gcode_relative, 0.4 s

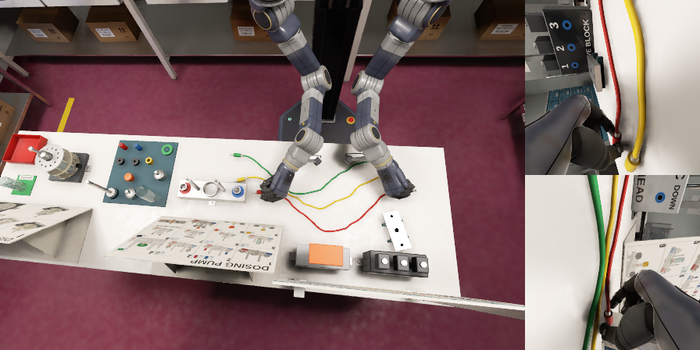R 566 -226 871, 8 -79 -61, 99 11 0, 12, tips 14 28 124, 15 66 125, 6 43 74, -10 40 66, -22 39 59. L 533 239 872, -2 79 -61, -100 -2 0, 1, tips 15 -36 124, 16 -60 125, 7 -45 63, -10 -43 56, -22 -41 51. Base. Camera 826 -109 1810, -32 -13 -94, -9 99 -10

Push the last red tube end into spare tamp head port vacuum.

T1 G91 G1 X-0.1 Y0.4 Z-0.2 A0.0 B0.0 C0.0 S0.3
T1 M100 (thumb) 1.2 13.2 -3.1
T1 M100 (index) 1.6 -11.0 -2.9
T1 M100 (middle) 0.1 0.3 -2.3
T1 M100 (ring) 0.0 0.0 -2.1
T1 M100 (little) 0.8 0.5 -2.2
T2 G91 G1 X0.0 Y0.0 Z0.0 A0.0 B0.0 C0.0 S0.0
